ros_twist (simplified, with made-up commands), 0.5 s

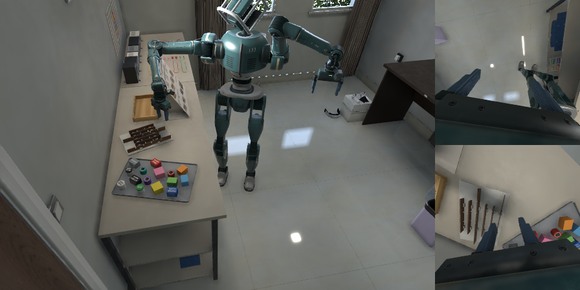R 447 -402 1009, -1 -1 -100, 36 93 -1, 46. L 313 475 1216, 0 0 -100, 0 -100 0, 110. Base. Camera 1645 190 1984, -72 -16 -68, -21 98 0

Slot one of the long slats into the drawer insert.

right_twist: {linear: {x: 0.092, y: -0.141, z: -0.111}, angular: {x: 0.00, y: 0.00, z: -0.66}}
right_gripper: {position: 0.013}
left_twist: {linear: {x: 0.000, y: 0.000, z: 0.000}, angular: {x: 0.00, y: 0.00, z: 0.00}}
left_gripper: {position: 0.110}
cmd_vel: {linear: {x: 0.000, y: 0.000}, angular: {z: 0.000}}
